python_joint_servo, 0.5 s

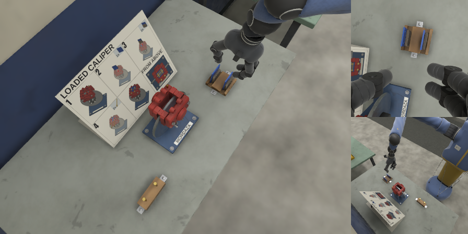R joints 123 47 -128 100 -69 7 -54, 834 -410 241, 21 -7 -97, -95 -24 -19, 49, tips 0 -37 177, 15 35 178, -15 35 178. Torso joints 662. Base. Camera 636 44 926, 27 -27 -92, -73 -68 -1
arm.servo_j([2.153, 0.829, -2.233, 1.754, -1.205, 0.124, -0.939])
arm.gripper.move(0.049)
arm.move_thumb(0.000, -0.037, 0.177)
arm.move_index(0.015, 0.035, 0.178)
arm.move_middle(-0.015, 0.035, 0.178)
torso.move(0.662)
base.move(0.000, 0.000, 0.000)

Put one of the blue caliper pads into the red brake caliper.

arm.servo_j([1.983, 0.748, -2.287, 1.441, -1.238, 0.381, -1.078])
arm.gripper.move(0.050)
arm.move_thumb(0.000, -0.037, 0.176)
